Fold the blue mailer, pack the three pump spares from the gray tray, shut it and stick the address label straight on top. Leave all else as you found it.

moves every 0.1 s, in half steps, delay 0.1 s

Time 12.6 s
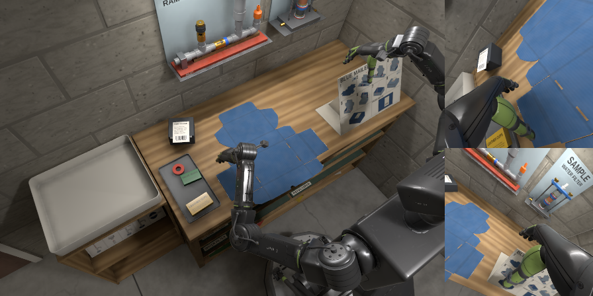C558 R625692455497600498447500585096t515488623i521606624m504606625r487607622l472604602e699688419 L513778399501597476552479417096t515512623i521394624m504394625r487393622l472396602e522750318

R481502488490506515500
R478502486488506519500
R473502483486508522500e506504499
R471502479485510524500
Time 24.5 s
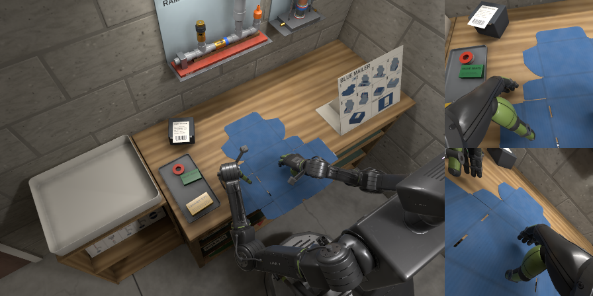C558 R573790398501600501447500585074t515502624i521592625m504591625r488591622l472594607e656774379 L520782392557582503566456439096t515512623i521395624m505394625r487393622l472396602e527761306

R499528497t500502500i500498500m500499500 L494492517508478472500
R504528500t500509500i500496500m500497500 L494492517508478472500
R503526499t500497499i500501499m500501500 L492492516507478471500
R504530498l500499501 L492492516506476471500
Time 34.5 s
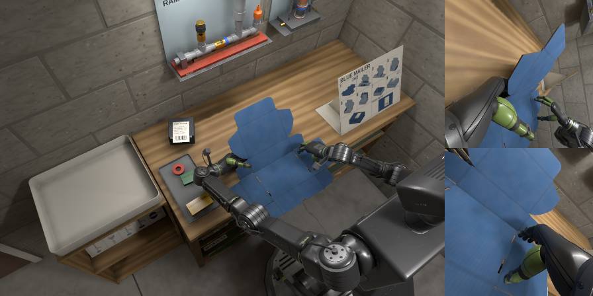C558 R601790417499600501447499585093t515493624i521601626m504600626r488601622l472600605e683771385 L529777409600496501499446416096t515512623i521394624m504394625r487393622l472396602e530747333

R583502555t500496499i500504499m500505500r500505500l500504497
R574510547
R562516537
R538522522
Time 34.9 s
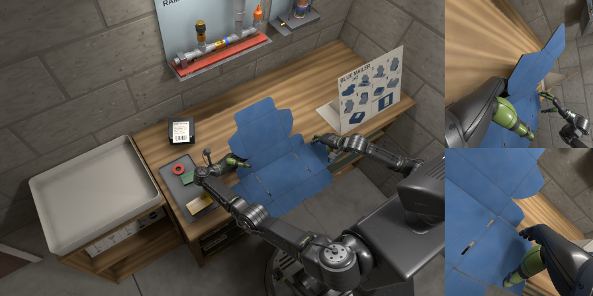C558 R618791428499600500447499585096t515488623i521605624m504606626r487607622l473601604e701765386 L530777409600496502499446416096t515512623i521394624m504394625r487393622l472396602e530747333

R517526511
R505528503
R503526499
R503526495m499501500
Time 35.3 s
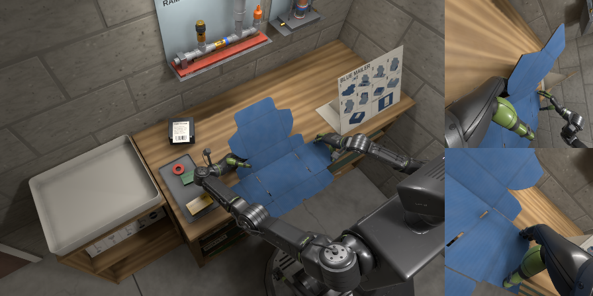C558 R621796431498600502447497584096t515488623i521606624m504605625r487607622l473601604e706764384 L530777408600496502499446416096t515512623i521394624m504394625r487393622l472396602e530747333

R502528497495500497500
Rm499502500
hold
Rt501502501m500503501
Rt502502501m500504501
hold
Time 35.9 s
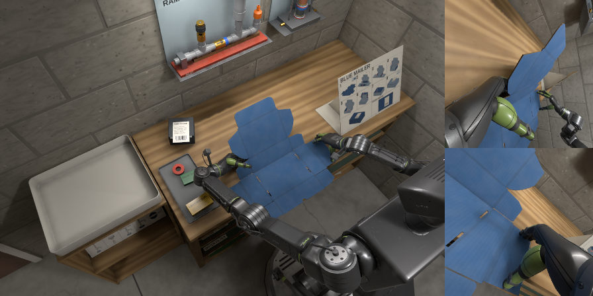C558 R621796431498600503447497584096t514487623i521606624m504605624r487607622l473601604e706764384 L530776408600496501499446416096t515512623i521394624m504394625r487393622l472396602e530746333

R505530496t502503501m500504502
R505532496m500505502
R506534494
R503536495m500506501
Rt502504501
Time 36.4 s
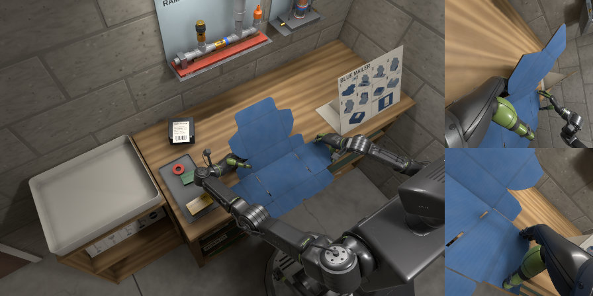C558 R621796431498600503447496584096t514486622i521606624m504604626r487607622l473601604e706764384 L530776408600496502499446416096t515512623i521394624m504394625r487393622l472396602e530746333

hold
Rm500507500 Li500501500
Rt503505502
Rm500508500
hold
Rt503505502 L502500501502500501500i500502501
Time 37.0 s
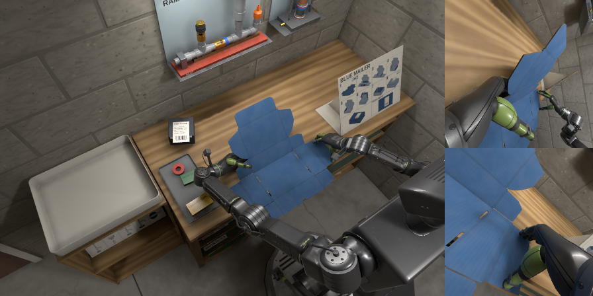C558 R621796431498600503447496584096t514487623i521606624m504605625r487607622l473601604e706764384 L530776408600496501499446416096t515512623i521394624m504394625r487393622l472396602e530746333

Rm500508500 L507498493504502505500
Rt504505502m500509500 L512498481508504510500
L519496470516508515500i500502500
Rt504506502 L521496466522512521500
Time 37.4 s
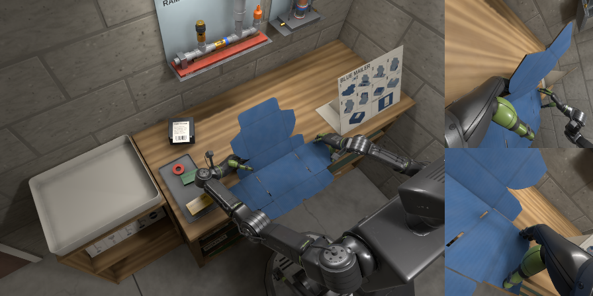C558 R621796430498600504447496584096t515487623i521606624m504605626r487607622l473601604e706764384 L532776403600504498500453412096t515512623i521395624m504394625r487393622l472396602e533755326

Rm500510499 L518498471524512525500i500502500
L514498478526512523500i499503501
L515500481526512523500i499505502
Rm500503500 L513500482527514524500i499507502
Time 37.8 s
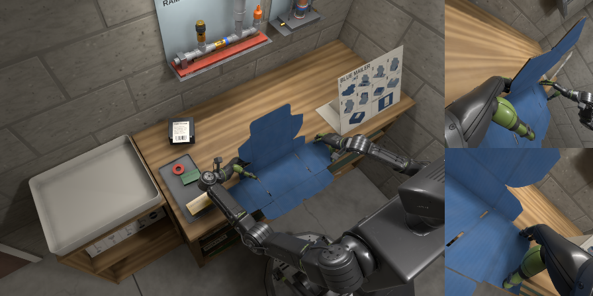C558 R621796431498600502446497584096t514487623i521606624m504611624r487607622l473601604e706764384 L535776398598521493500468405096t515512623i521395624m504394625r487393622l472396602e535761321

Rm500501501 L513502482524514525500i499508502
Rm500498501 L513504480524514525500i499508502
Rt505508502m500497502 L512504481523516527500i499509503
Rm499495502 L512506481522516526500i499509502
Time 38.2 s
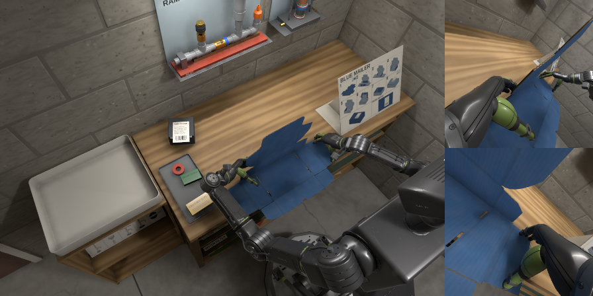C558 R621796431498600502446497584096t515486622i521606624m504613624r487607622l473601604e706764384 L538777393591541489494487401096t515512623i521400626m504394625r487393622l472396602e536764316

Rm499494502 L512508484521516527500i500506501
Rt505509503m499493503 L512508484519518526500i500503500
Rt505510503m500491503 L510508485519520526500
Rt505511503m500490503 L511510486518520528500i500501500
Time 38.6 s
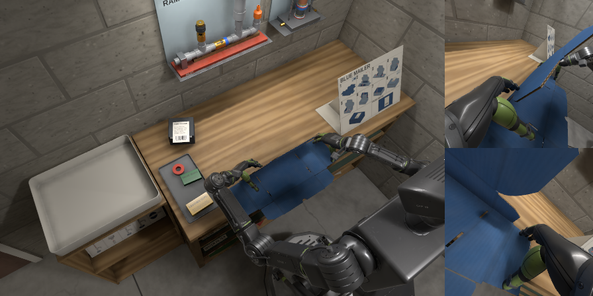C558 R621796431498600502446497584096t515485622i521606624m504613624r487607622l473602604e706764384 L540779389579560487483501401096t515512623i521403626m504394625r487393622l472396602e537766312

Rm500489503 L511510486517520530500
Rm500488503 L512510484515520528500
Rt505510503m500487503 L512514484515520528500
Rm500486503 L514516485515518528500
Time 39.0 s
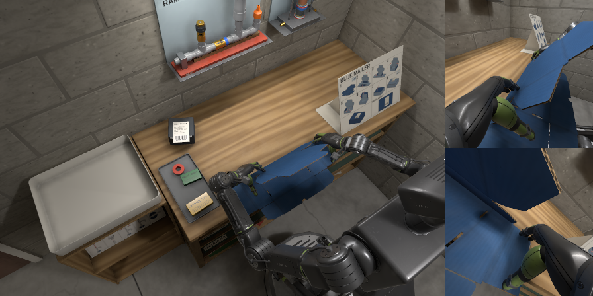C558 R621796431498600502446497584096t515485622i521606624m504612624r487607622l473602604e706764384 L541782385561578486468508406096t515512623i520403626m504394625r487393622l472396602e537767308

Rt505509502m500484503 L513520487513518527500
R505534492m500484503 L512524489511516524500i500502501
Rt504508502m500483503 L512532489506512520500
Rm500481503 L514540490503510518500i501505501
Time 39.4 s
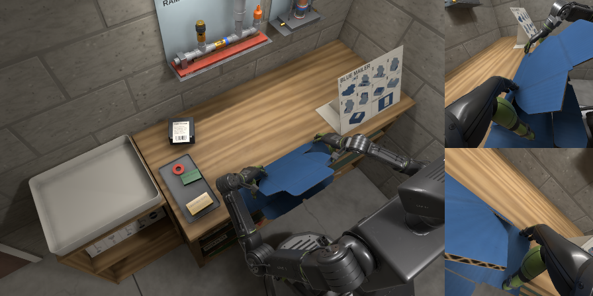C558 R621796431498600502446497584096t515485622i521606624m504612624r487607622l472602604e706764384 L542785382544589490455511411096t515512623i520400626m504394625r487393622l472396602e537769304

Rt504506501m500480503 L516550489499510516500
Rm500480503 L516556489494510513500i501508502
Rm500480503 L517556492490508512500i500513504
L519554493i500516504
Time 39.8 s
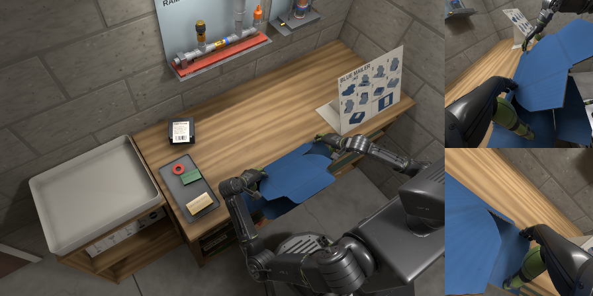C558 R621796431498600503446497584096t514486622i521606624m503608625r487607622l472602603e706764384 L542788381536593497452516414096t515512623i521394624m504392625r487393622l472396602e537770300

Li500516504m499503501
Rm500482502
Lm500504501
Rt505506502m500483503 L516544494
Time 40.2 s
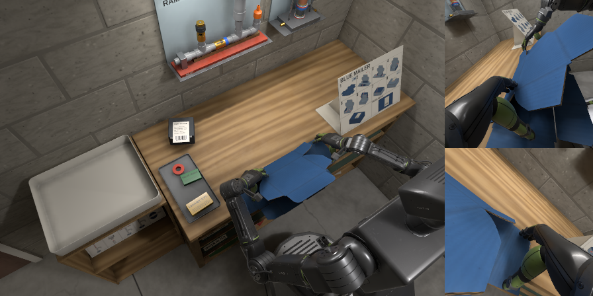C558 R621796431498600503446496584096t515485621i521606624m504606625r487607622l472602603e706764384 L542789381535593499452517414096t515512623i520392623m504391624r487393622l472396602e538771299

Rm500484503 Li501517505m500505502
hold
Rt505507502 L515542495i501516504m500505502
Rm500485503 L515544495
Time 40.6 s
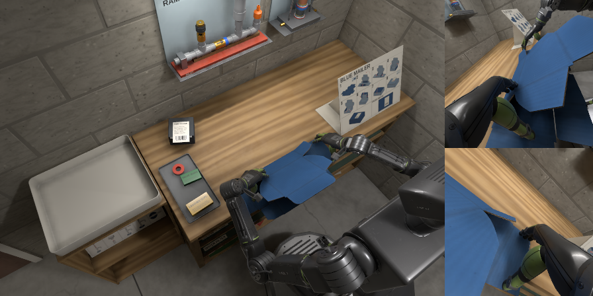C558 R621796431498600504446496584096t515485621i521606624m504605625r487607622l472603603e706764384 L542789381535593498452517414096t515512623i521393624m504392625r487393622l472396602e538771299

Rm500486503 Lm500506501
L514544492
Li500515504
hold
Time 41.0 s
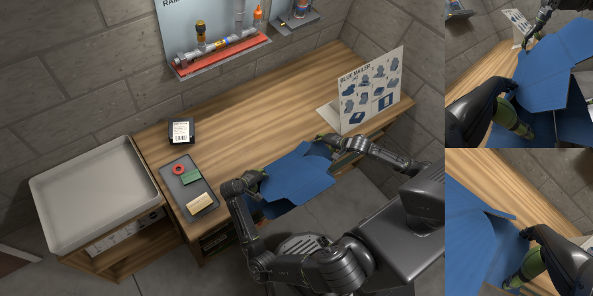C558 R621796431498600503446496584096t515486622i521606624m504605626r487607622l472603603e706764384 L543790382535593498451517414096t515512623i522395624m504393625r487393622l472396602e538771299

Li500515504m500506501
Rm500486502 Li500514503
hold
L513542494
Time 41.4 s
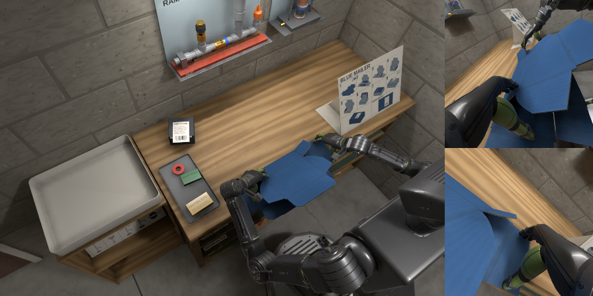C558 R621796431498600503446496584096t515486622i521606624m504605626r487607622l472603603e706764384 L543790381535594498451516414096t515512623i522395624m504393625r487393622l472396602e538771299

Rm499487502 L513542494m500507502
L513544494i499513503
Rt504506501 L511544493
L511544493
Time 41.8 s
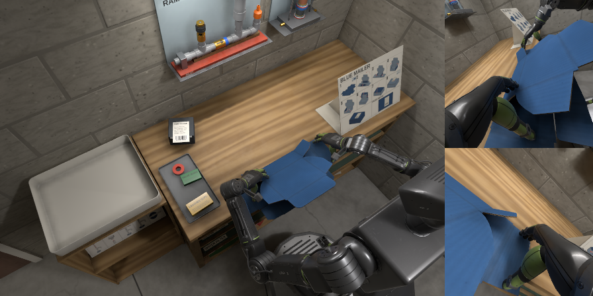C558 R621796431498600503446496584096t515486622i521606624m504606625r487607622l472603603e706764384 L543790382535594498451517414096t515512623i522396624m504393625r487393622l472396602e539771299

Rm500487502 Li498513503
Rt505507502m500487502
hold
Lm499507503
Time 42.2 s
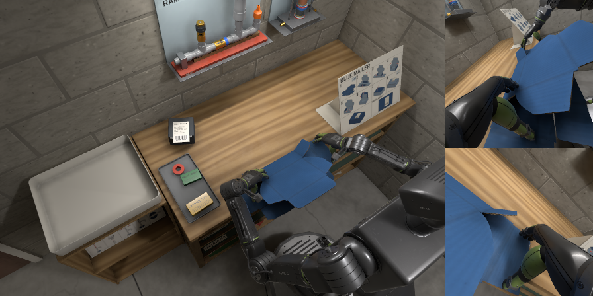C558 R621796431498600503446496584096t515486621i521606624m504606625r487607622l472603603e706764384 L543791381535594498451517414096t515512623i522396624m505393625r487393622l472396602e539771299

Li497513503
Rm499488502
Li497512503
Rt504507501 Lm499508502
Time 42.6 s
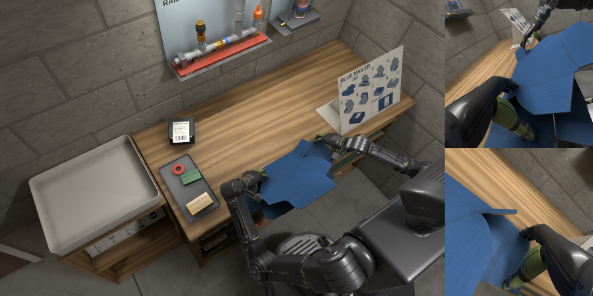C558 R621796431498600503446496584096t515486622i521606624m504606625r487607622l472603603e706764384 L543791381535594498451517415096t515512623i522397625m504393625r487393622l472396602e539771299

Li497512503
Rm500488502
Rt505506501m500488503 Li497513503m500508502
Rt504506501 L510540495481504507500i497512502
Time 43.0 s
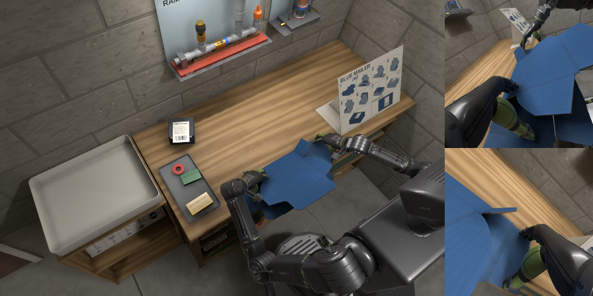C558 R621796431498600503446496584096t515486621i521606624m504607625r487607622l472603603e706764384 L543791381535594497451516415096t515512623i521397625m503393625r487393622l472396602e539771299

Li497511502
hold
L508538495
hold
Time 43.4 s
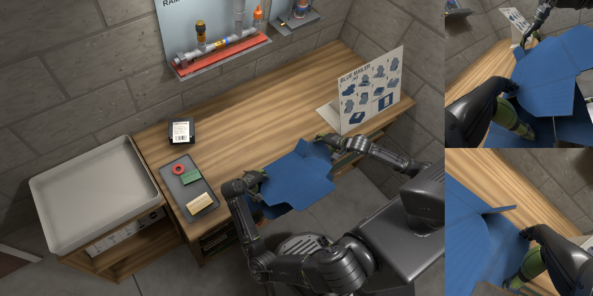C558 R621796430498600503446496584096t515486621i521606624m504607625r487607622l472603603e706764384 L543791381535594497450516415096t515512623i521399625m503394625r487393622l472396602e539771299

Lm501507502
hold
Lm501506503
L506534494
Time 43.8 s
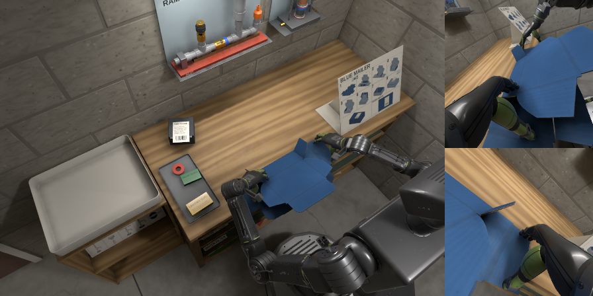C558 R621796430498600503446496584096t515486621i521606624m504607625r487607622l472603603e706764384 L544791382534594497450516415096t515512623i521399625m503395625r487393622l472395602e539771299

Li497509502
Rm499487502 Lm501505502
hold
Lm502504502l500501501
Li497511502
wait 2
Lm502503502
Ll500501501
hold
Lm502504501
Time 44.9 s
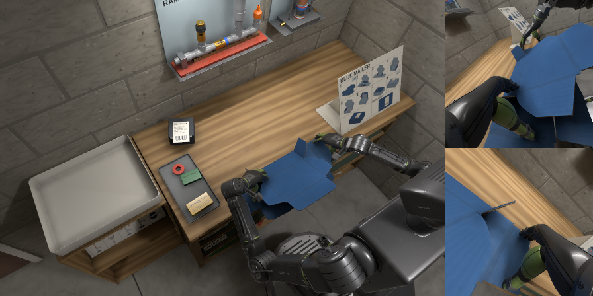C558 R621796431498600503446496584096t515486621i521606624m504606625r487607622l472603603e706764384 L543791382534594497450515415096t515512623i521399625m504394626r487393622l472395602e539771299

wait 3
Lm502503501
Rt504507502
Rm499488503
hold
Ll499499500
Lm502503500
hold
hold
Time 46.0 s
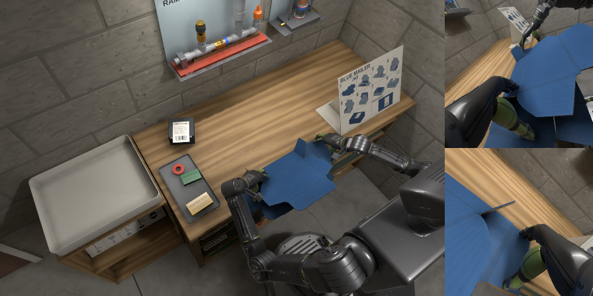C558 R621796431498600503446496584096t515486621i521606624m504606625r487607622l472603603e706764384 L544791382534594497450515415096t515512623i521399625m504394625r487393622l472395602e539771299

hold
Rt504506501
Ll500501501
hold
Ll500502501
L506534494482500503500m501503501
L502522497481498500500l500501501
Rm499488502 L499506502479496492500
